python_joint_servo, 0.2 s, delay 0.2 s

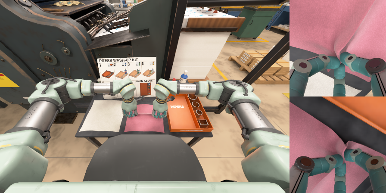R joints 77 27 -95 106 -133 101 51, 442 -90 36, -3 0 -100, -100 3 3, 4, tips 0 1 141, 11 10 148, -10 11 148. L joints 79 27 -97 106 -132 98 -72, 445 90 37, -3 0 -100, -53 -85 1, 3, tips 0 12 147, 3 -3 141, -12 -3 147. Torso joints 265. Base. Head 0 48. Camera 105 0 599, 66 0 -75, 0 -100 0
right.servo_j([1.352, 0.474, -1.653, 1.856, -2.328, 1.757, 0.884])
right.gripper.move(0.004)
right.move_thumb(0.000, 0.001, 0.141)
right.move_index(0.011, 0.010, 0.148)
right.move_middle(-0.010, 0.011, 0.148)
left.servo_j([1.379, 0.469, -1.687, 1.844, -2.295, 1.718, -1.251])
left.gripper.move(0.003)
left.move_thumb(0.000, 0.012, 0.147)
left.move_index(0.003, -0.003, 0.141)
left.move_middle(-0.012, -0.003, 0.147)
torso.move(0.265)
base.move(0.000, 0.000, 0.000)
head.move(0.001, 0.839)

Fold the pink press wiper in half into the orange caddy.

right.servo_j([1.391, 0.479, -1.640, 1.886, -2.313, 1.780, 0.880])
right.move_thumb(0.000, 0.009, 0.135)
right.move_index(0.009, 0.005, 0.147)
right.move_middle(-0.009, 0.005, 0.147)
left.servo_j([1.415, 0.480, -1.672, 1.884, -2.284, 1.749, -1.221])
left.gripper.move(0.001)
left.move_thumb(0.000, 0.010, 0.146)
left.move_index(-0.005, 0.002, 0.136)
left.move_middle(-0.008, -0.005, 0.147)
head.move(0.001, 0.838)
